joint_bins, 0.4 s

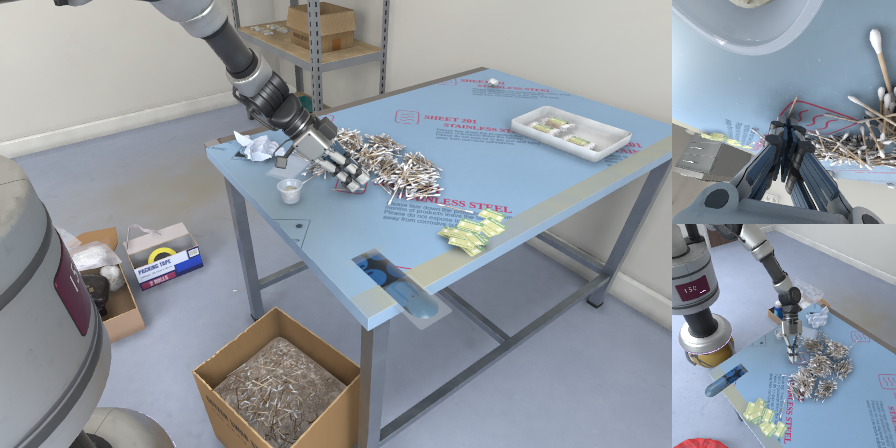R joints -25 82 62 105 -38 -56, 697 139 680, 55 -40 -73, 59 81 0, 1. Torso joints 12. Camera 223 -502 1157, 44 67 -60, 83 -56 -2

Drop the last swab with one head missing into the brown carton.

128 115 140 130 128 125 0 128
